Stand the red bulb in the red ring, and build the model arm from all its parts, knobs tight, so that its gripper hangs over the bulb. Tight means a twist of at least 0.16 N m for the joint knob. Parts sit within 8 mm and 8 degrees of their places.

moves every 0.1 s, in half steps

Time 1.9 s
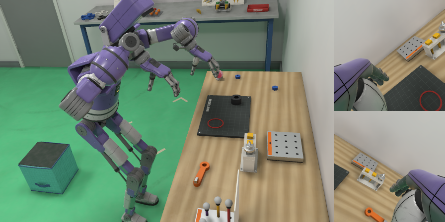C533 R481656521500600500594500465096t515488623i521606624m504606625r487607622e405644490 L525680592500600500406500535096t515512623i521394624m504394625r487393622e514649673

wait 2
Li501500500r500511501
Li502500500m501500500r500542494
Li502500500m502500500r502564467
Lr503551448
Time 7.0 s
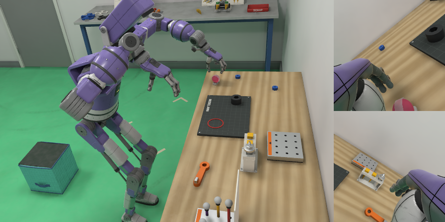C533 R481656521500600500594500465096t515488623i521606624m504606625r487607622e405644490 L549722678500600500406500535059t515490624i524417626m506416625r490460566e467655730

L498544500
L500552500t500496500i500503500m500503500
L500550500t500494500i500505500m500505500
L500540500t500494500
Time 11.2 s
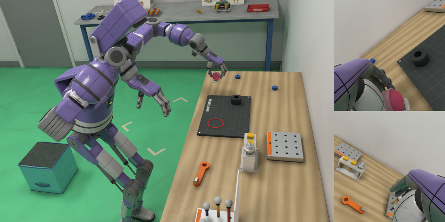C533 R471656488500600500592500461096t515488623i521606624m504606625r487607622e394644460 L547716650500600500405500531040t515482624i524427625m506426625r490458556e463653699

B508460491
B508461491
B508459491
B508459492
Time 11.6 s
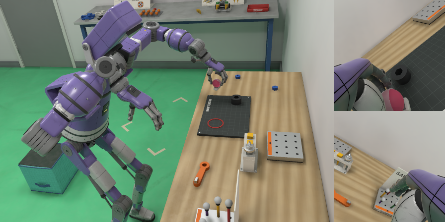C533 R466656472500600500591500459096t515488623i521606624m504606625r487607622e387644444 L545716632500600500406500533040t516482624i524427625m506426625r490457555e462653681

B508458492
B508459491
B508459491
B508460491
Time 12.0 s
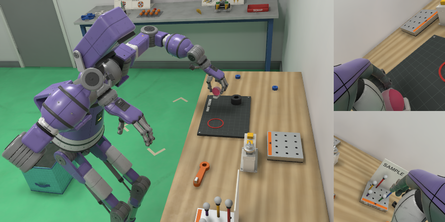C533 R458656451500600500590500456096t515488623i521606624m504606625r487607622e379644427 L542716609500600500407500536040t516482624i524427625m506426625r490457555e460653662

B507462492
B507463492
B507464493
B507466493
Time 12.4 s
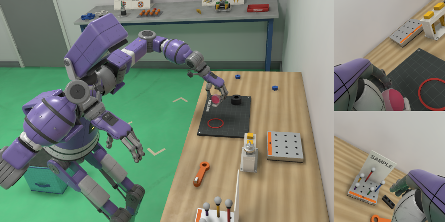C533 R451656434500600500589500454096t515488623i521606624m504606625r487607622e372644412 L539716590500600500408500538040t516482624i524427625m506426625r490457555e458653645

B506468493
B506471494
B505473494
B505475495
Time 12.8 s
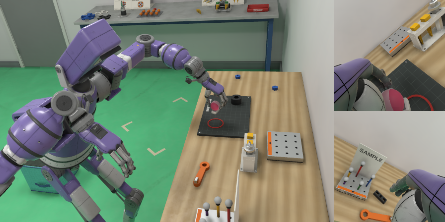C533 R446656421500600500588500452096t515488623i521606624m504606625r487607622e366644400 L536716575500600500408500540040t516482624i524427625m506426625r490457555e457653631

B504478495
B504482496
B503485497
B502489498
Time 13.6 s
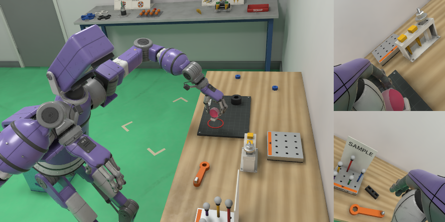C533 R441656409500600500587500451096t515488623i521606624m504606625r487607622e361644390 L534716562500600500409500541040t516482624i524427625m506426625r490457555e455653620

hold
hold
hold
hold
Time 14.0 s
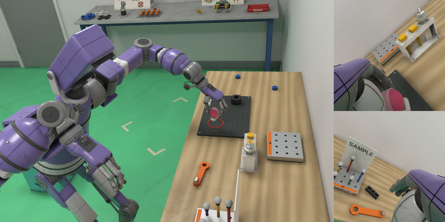C533 R441656410500600500587500451096t515488623i521606624m504606625r487607622e361644390 L534716563500600500409500541040t516482624i524427625m506426625r490457555e455653620

hold
L502500511
L506500522
L512504541
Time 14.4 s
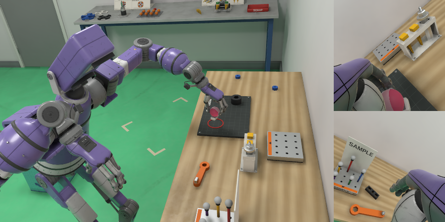C533 R441656410500600500587500451096t515488623i521606624m504606625r487607622e361644390 L534716565500600500409500541040t516482624i524427625m506426625r490457555e455652621

L517510558
L520520573500498500500
L519528575
L515536558
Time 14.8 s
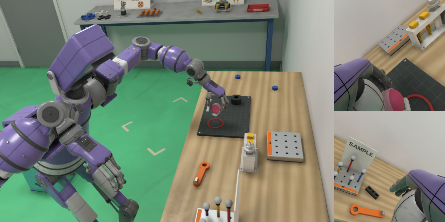C533 R441656410500600500587500451096t515488623i521606624m504606625r487607622e361644390 L538719578500600500409500541040t516482624i524427625m506426625r490457555e453651622

L509536535
L504524511
hold
L500500500
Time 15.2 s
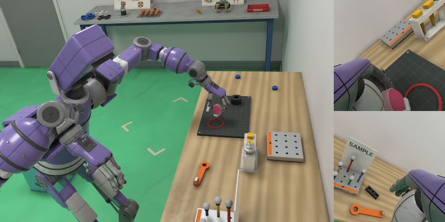C533 R441656410500600500587500451096t515488623i521606624m504606625r487607622e361644390 L539724583500600500409500541040t516482624i524427625m506426625r490457555e453652621

hold
L498500498
L494502489
L490502478498500500500
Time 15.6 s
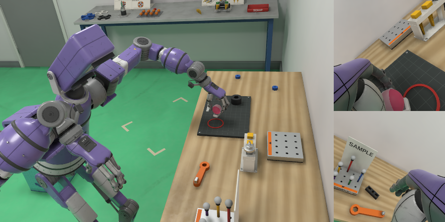C533 R441656410500600500587500451096t515488623i521606624m504606625r487607622e361644390 L539725582500600500409500541040t516482624i524427625m506426625r490457555e453652621

L488504471t501482496i499509499
L486506469
L486510469
L487512473
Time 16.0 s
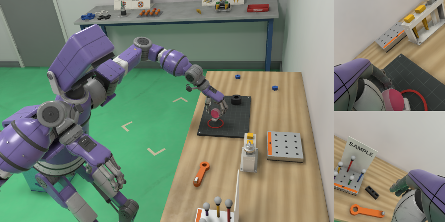C533 R441656410500600500587500451096t515488623i521606624m504606625r487607622e361644390 L536726575500600500409500541040t516481624i524426626m506426625r490457555e453652621

L491518482
L496520491
L497520495
L498518498
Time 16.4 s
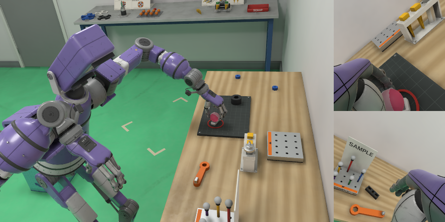C533 R441656410500600500587500451096t515488623i521606624m504606625r487607622e361644390 L535730573500600499409500541040t516481624i524426626m506426625r490457555e455653621

hold
hold
hold
L502500502500498500500t501491499i499505499m500504499
Lt500501500i500501500m500501500
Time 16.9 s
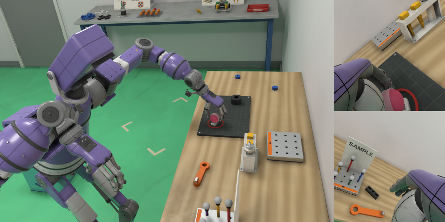C533 R441656410500600500587500451096t515488623i521606624m504606625r487607622e361644390 L535731573500600499408500540041t516482624i524426626m506426625r490457555e455653620

L500500500i500499500m500499500
Lt500501500i500498500m500498500
Lt500501500i500497500m500497500
Lt500502500i500497500m500497500
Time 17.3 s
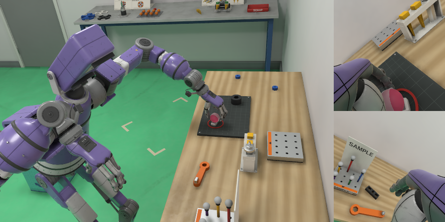C533 R441656410500600500587500451096t515488623i521606624m504606625r487607622e361644390 L535731573500600499408500540046t516484624i524423626m506424625r490457555e455653620

Lt500508500i500491500m500492500r500502504
Lt500506500i499493500r500501505
Lr500501505
Lr500501506
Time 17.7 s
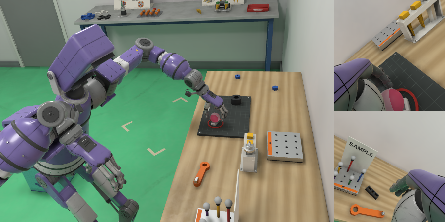C533 R441656410500600500587500451096t515488623i521606624m504606625r487607622e361644390 L535731573500600499408500540059t515490624i524416626m506416625r490458560e455653620

Rr500499500 Lr500501505
Ri501500500m501500500r500480501 Lr500501504
Ri502500500m502500500r501448487
Rr502437457 Lr500500501
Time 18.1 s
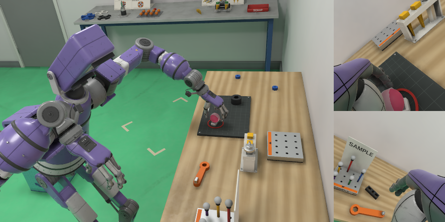C533 R441656410500600500587500451096t515488623i522605624m505606625r488568617e361644390 L535731573500600499408500540059t516491624i523416626m506416625r490460565e455653620

Ri502500500r502458447 Lr500500501
Rr502486460
Rr501498486
Rr500500495
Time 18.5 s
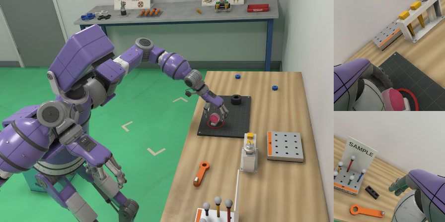C533 R441656410500600500587500451096t515488623i524605624m506606625r490540569e361644390 L535731573500600499408500540059t516491624i523416626m506416625r490460566e455653620

R500502498t500503501i500494501m500497500 L500498500
R507508495500498500500t500508501i500489501m500492500 L500486500
R515518489500494500500t500512501i500486501m500488500 L500472500
R529536477500490500500t500512500i500488500m500488500 L500454500
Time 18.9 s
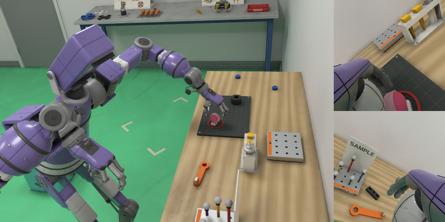C533 R443658408500600500589500454082t515498624i524592626m506597625r490540567e361645390 L535727573500600499408500540059t516491624i523416626m506416625r490460566e454652621

R541552468500486500500t500511500i500489500m500488500 L500444500t499498500i500501499m500502500
R551572459500482500500t500512500i500489500m500488500 L500448500t500496500i500500499
R559588453500478500500t500514500i500489500m501488500 L500460500t500491500i500503500m500504500r500500498
R559600453500478498500t500512500i500495500m501489500 L500480500t500498500i500502500m500501500r500501500e495506503
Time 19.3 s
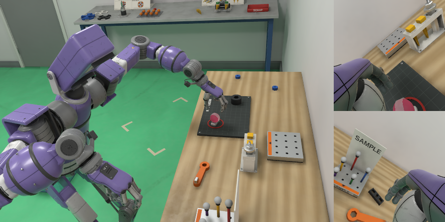C533 R453672401499600500593501464056t515510624i524580626m506583625r490540567e363650389 L535718573500600500408500540054t515487624i523417625m506418625r490460566e452650622

R556604454498480498500t500504500i500496500m500495500 Lt500502500i500501500r500500501e498506502
R551606459498480498500t500503500m500496500 Lm500499500r500500501
R548612463500482498500i500497500r500500499 L500502500t500502500
R542616466500484498500t501511499i499493499m500494499r500500497
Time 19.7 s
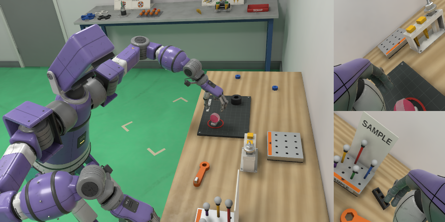C533 R464696391499600501598501479044t515517624i524576626m506576625r490540566e366657389 L535717573500600499408500540055t515488624i523418625m506418625r490460566e451651622

R536618473498488498500t500501500i500499500m500499500r501500500e520530500
R527620479498490500500i500502500r500500501
R519612486
R512594490500496498500
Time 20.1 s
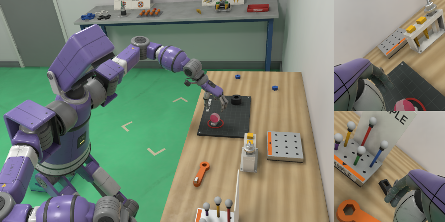C533 R470720387499600500599501485042t515518624i524576625m506575625r490540566e371664389 L535717573500600499408500540055t515488624i523418625m506418625r490460566e451651622

R505570497
R500536498
hold
hold
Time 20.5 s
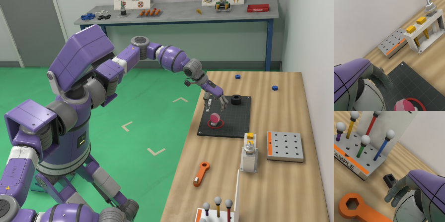C533 R470727387500600500599500486043t515518624i524576625m506575625r490540566e372667389 L535717573500600499408500540055t515488624i523418625m506418625r490460566e451651622

hold
R504510501
R508524500498500500500
R508540500
R502548498t500503500i500497500m500497500
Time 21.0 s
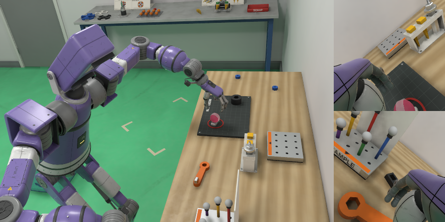C533 R471731387500600499599500486043t515518624i524576625m506575625r490540566e374669390 L535717573500600499408500540055t515488624i523418625m506418625r490460566e451651622

R500548500t500505500i500495500m500495500
R500540500i500495500m500495500
R500524500t500504500i500495500m500495500
Rt500504500i500495500m500495500
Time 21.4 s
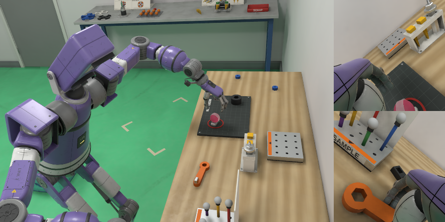C533 R471739387500600500599500486032t515523624i524571625m506570625r490540566e375672390 L535717573500600499408500540055t515488624i523418625m506418625r490460566e451651622

R500500498t500504500i500495500m500495500
Rt500504500i500495500m500495500
Rt500499500i500494500m500500499
Rt500506499i500497499m500497499r500500499
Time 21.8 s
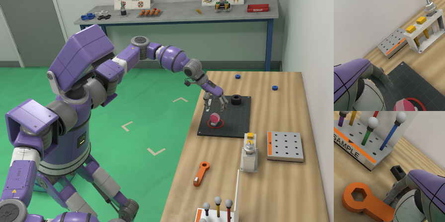C533 R471739386500600499599500486027t515524625i524566626m507567626r490540566e375672390 L535717573500600499408500540055t515488624i523418625m506418625r490460566e451651622

Rt501517496i499494498m499493497r500500497
Rt502527492i498491497m499489496
Rt502527491i498489496m499488495r500500497
Ri498487496m500486495r500500497
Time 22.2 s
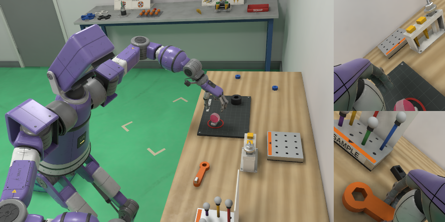C533 R471740386500600499599500486024t515526624i523566625m506566625r490540563e375672390 L535717573500600499408500540055t515488624i523418625m506418625r490460566e451651622

R500498500 L500498500
R500486500r500500497 L500486498
R502468502r500501497 L501470494
R502442509 L506450481500502500500
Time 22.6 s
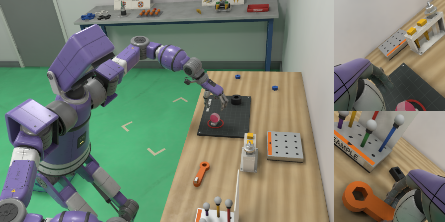C533 R471738386500600499599500486024t515527624i523566625m507566625r490540560e374671390 L535715573500600499408500540055t515488624i523418625m506418625r490460566e451650622

R504424519r500501497 L512436462
R511408537e503466495 L520434433500502500500
R517400557e509466496 L529436408500504500500
R520406573r500501499e521472498 L534450395
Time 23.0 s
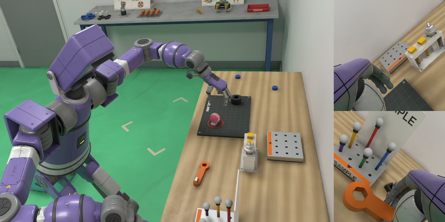C533 R473719394501600499599499486024t515527624i523566625m507566625r490542557e374665389 L539701560500600499409500542055t515488624i523418625m506418625r490460566e459654618

R522414584e533472499 L537462387500504500500
R524426593 L536476383500504500500
R527428599 L537482379500504498500e584526417
R528436604 L538488381500504498500e575516413
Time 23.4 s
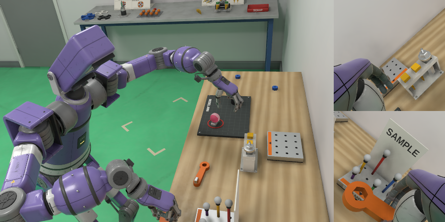C533 R477704410500600499599499486024t515527624i523566625m507566625r490543556e383660390 L545695539500600499410500544055t515488624i523418625m506418625r490460566e477660603

R528446606 L538498381500506498500e568514408
R526460603 L536508383
R525464597 L536512383500504500500
R519484575 L533522386500504500500
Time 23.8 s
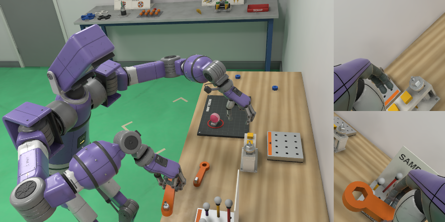C533 R484693434500600499599500486024t515527624i523566625m507566625r490543556e398656393 L554695511500600500412500547055t515488624i523418625m506418625r490460566e490663583

R514498552 L531532398500504498500
R505506526 L523538427
L514538460498502498500
L505526485
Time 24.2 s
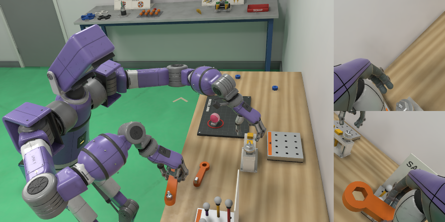C533 R485693440500600499599500486024t515527624i523566625m507566625r490543556e403655395 L559701496500600500413500549055t515488624i523418625m506418625r490460566e495666568

hold
hold
hold
L504512501
